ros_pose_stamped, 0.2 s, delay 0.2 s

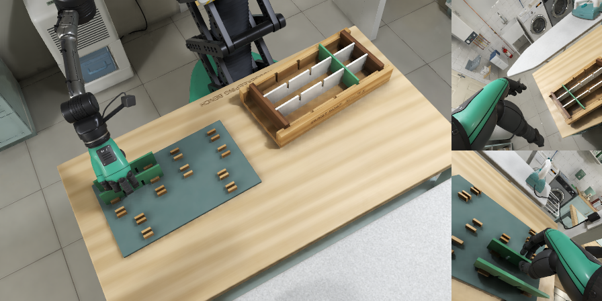R 555 -596 61, 0 0 -100, 100 -2 0, 10, tips 15 34 125, 24 60 126, 6 60 126, -10 40 66, -21 39 60. L 457 149 385, 0 0 -100, -100 0 0, 96, tips 15 12 123, 21 -106 124, 4 -106 125, -13 -107 122, -28 -104 102. Camera 1148 -562 1038, -48 18 -86, 50 86 -9
right_pose: {position: {x: 0.5549, y: -0.5958, z: 0.0613}, orientation: {x: -0.714, y: -0.700, z: -0.002, w: 0.001}}
right_gripper: {position: 0.0103}
right_thumb: {thumb_x: 0.0151, thumb_y: 0.0345, thumb_z: 0.1248}
right_index: {index_x: 0.0235, index_y: 0.0598, index_z: 0.1255}
right_middle: {middle_x: 0.0062, middle_y: 0.0597, middle_z: 0.1258}
right_ring: {ring_x: -0.0097, ring_y: 0.0402, ring_z: 0.0656}
right_little: {little_x: -0.0214, little_y: 0.0392, little_z: 0.0597}
left_pose: {position: {x: 0.4567, y: 0.1489, z: 0.3845}, orientation: {x: 0.707, y: -0.707, z: 0.000, w: 0.000}}
left_gripper: {position: 0.0960}
left_thumb: {thumb_x: 0.0151, thumb_y: 0.0120, thumb_z: 0.1231}
left_index: {index_x: 0.0211, index_y: -0.1057, index_z: 0.1242}
left_middle: {middle_x: 0.0040, middle_y: -0.1062, middle_z: 0.1253}
left_ring: {ring_x: -0.0125, ring_y: -0.1069, ring_z: 0.1216}
left_little: {little_x: -0.0281, little_y: -0.1044, little_z: 0.1022}

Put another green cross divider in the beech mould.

right_pose: {position: {x: 0.5550, y: -0.5950, z: 0.0539}, orientation: {x: -0.714, y: -0.700, z: -0.003, w: 0.000}}
right_gripper: {position: 0.0000}
right_thumb: {thumb_x: 0.0151, thumb_y: 0.0426, thumb_z: 0.1248}
right_index: {index_x: 0.0236, index_y: 0.0519, index_z: 0.1256}
right_middle: {middle_x: 0.0063, middle_y: 0.0515, middle_z: 0.1258}
right_ring: {ring_x: -0.0097, ring_y: 0.0403, ring_z: 0.0657}
right_little: {little_x: -0.0211, little_y: 0.0391, little_z: 0.0590}
left_pose: {position: {x: 0.4565, y: 0.1491, z: 0.3846}, orientation: {x: 0.708, y: -0.707, z: 0.000, w: 0.000}}
